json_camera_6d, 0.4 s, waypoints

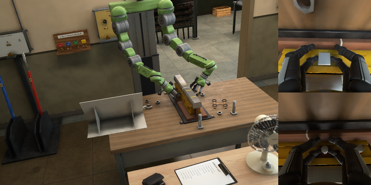R 297 29 2027, 69 57 44, -17 -46 87, 19, tips 18 -18 147, 18 17 147, -18 17 147, -18 -17 146. L 421 6 2038, -47 81 35, 16 46 -87, 51, tips 19 33 147, 18 -33 146, -18 -23 146, -18 23 146. Base. Camera 1099, -12 -87 -48
{"right": {"position": [0.297, 0.029, 2.027], "rotation": [-0.701, 0.677, 0.225, -0.168, -0.463, 0.870], "gripper": 0.019, "thumb": [0.018, -0.018, 0.147], "index": [0.018, 0.017, 0.147], "middle": [-0.018, 0.017, 0.147], "ring": [-0.018, -0.017, 0.146]}, "left": {"position": [0.421, 0.006, 2.038], "rotation": [0.867, 0.355, 0.349, 0.160, 0.465, -0.871], "gripper": 0.051, "thumb": [0.019, 0.033, 0.147], "index": [0.018, -0.033, 0.146], "middle": [-0.018, -0.023, 0.146], "ring": [-0.018, 0.023, 0.146]}, "base": [0.000, 0.000, 0.000]}

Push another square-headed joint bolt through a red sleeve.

{"right": {"position": [0.296, 0.028, 2.027], "rotation": [-0.701, 0.677, 0.224, -0.168, -0.462, 0.871], "gripper": 0.020, "thumb": [0.019, -0.018, 0.147], "index": [0.018, 0.018, 0.147], "middle": [-0.018, 0.018, 0.146], "ring": [-0.018, -0.018, 0.146]}, "left": {"position": [0.415, 0.006, 2.037], "rotation": [0.868, 0.358, 0.346, 0.160, 0.458, -0.874], "gripper": 0.051, "thumb": [0.019, 0.034, 0.147], "index": [0.018, -0.034, 0.146], "middle": [-0.018, -0.005, 0.140], "ring": [-0.018, 0.005, 0.139]}, "base": [0.000, 0.000, 0.000]}
